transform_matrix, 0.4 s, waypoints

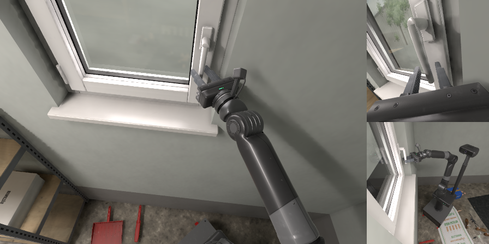R 492 -180 1554, 97 -22 1, -22 -97 0, 36. Camera 162 195 1943, 43 -43 -79, -64 -77 6
matrix: -0.012 -0.225 0.974 0.492 0.001 -0.974 -0.225 -0.180 1.000 -0.002 0.012 1.554; gripper: 0.036

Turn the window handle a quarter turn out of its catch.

matrix: -0.011 -0.225 0.974 0.492 0.001 -0.974 -0.225 -0.179 1.000 -0.001 0.011 1.554; gripper: 0.000
